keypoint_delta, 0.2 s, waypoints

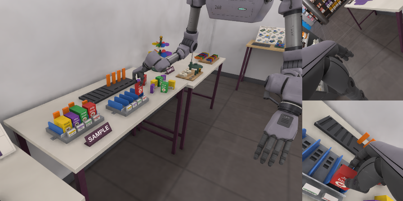R -65 520 1198, 1 100 5, -82 -2 57, 19, tips 14 27 125, 22 61 126, 5 62 125, -12 43 56, -28 40 51. L 404 440 500, 0 100 0, 68 0 74, 96, tips 15 12 123, 26 -105 124, 5 -106 125, -16 -106 122, -40 -102 103. Base. Camera 660, 2 47 88, 100 -4 0

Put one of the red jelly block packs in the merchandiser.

R511528516479501491501501476t502514496i499492497m500495498r500500500l500500500 L500500500 B500500500
